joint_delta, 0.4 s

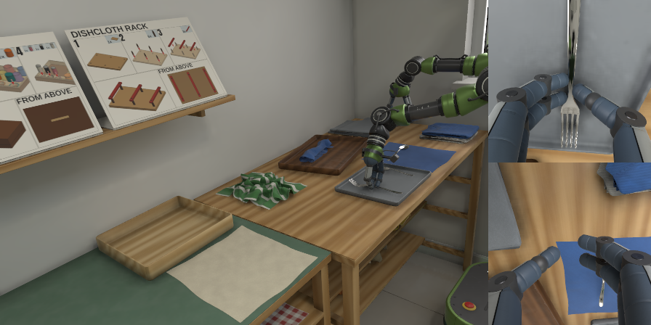R joints -6 11 81 -5 -53 -173, 594 -178 129, -2 -1 -100, -100 0 2, 20, tips 0 -19 146, 12 18 146, -12 18 146. L joints 13 0 75 -41 -70 -87, 439 368 22, 4 -1 -100, -3 100 -1, 4, tips 0 11 145, 12 -10 147, -12 -9 146. Torso joints 804. Base. Camera -188 1542 635, 70 -63 -35, -70 -71 -12

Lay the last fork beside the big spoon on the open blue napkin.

R500500500500500500501t500501500i500500500m500500500 L500496513502493494496t500495498i500504499m500504498 B500500500
